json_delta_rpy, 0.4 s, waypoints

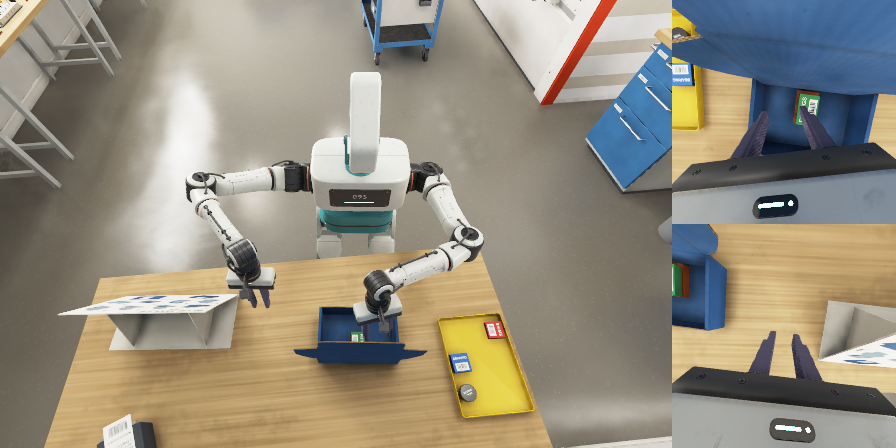R 477 -313 960, 17 0 -99, 0 -100 0, 30. L 556 53 920, 23 5 -97, 27 -96 1, 58. Base. Camera 823 -41 1960, -54 -3 -84, -3 100 -2

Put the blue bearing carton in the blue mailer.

{"right": {"position": {"x": -0.1, "y": -0.1, "z": 0.2}}, "left": {"position": {"x": -6.1, "y": 136.2, "z": 3.4}, "rotation": {"roll": -1.3, "pitch": 2.9, "yaw": 37.5}}}
